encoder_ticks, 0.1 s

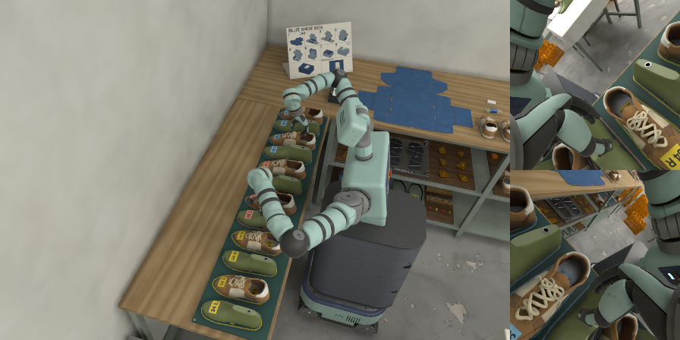R joints 104 87 -74 121 -99 124 15, 402 -268 123, 30 1 -95, -95 -1 -30, 37, tips 12 15 104, 18 64 105, 4 65 105. L joints 99 88 -68 121 -102 127 14, 401 273 124, 30 -1 -95, 95 0 30, 37, tips 13 -14 105, 18 -64 105, 4 -64 105. Torso joints 144. Base. Camera 191 1190 1348, 19 -67 -72, -96 -29 1
3229,3038,1206,3427,918,3455,2223,37,12,15,104,18,64,105,4,65,105,3173,3044,1273,3429,891,3488,2208,37,13,-14,105,18,-64,105,4,-64,105,144,0,0,2048

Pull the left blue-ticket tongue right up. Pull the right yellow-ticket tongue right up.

3217,3124,1203,3453,890,3437,2166,37,13,14,104,17,64,104,4,64,105,3155,3130,1272,3452,870,3460,2152,37,13,-14,105,17,-64,105,4,-64,105,144,0,0,2048
